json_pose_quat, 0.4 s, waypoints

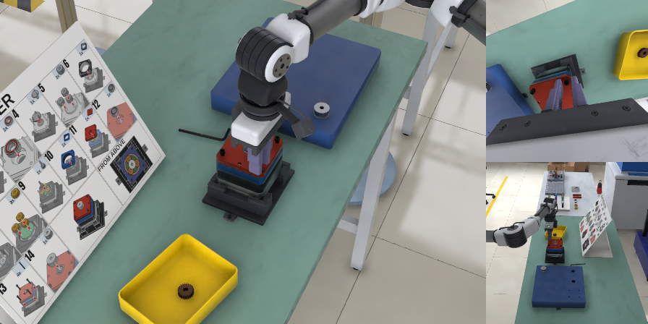R 668 279 120, 0 1 -100, -10 99 1, 17. Camera 203 979 1024, 39 -55 -73, -81 -59 1
{"arm": {"position": [0.668, 0.279, 0.120], "rotation": [0.001, -0.051, 0.999, 0.005], "gripper": 0.017}}

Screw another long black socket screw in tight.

{"arm": {"rotation": [-0.001, -0.483, 0.876, 0.003]}}
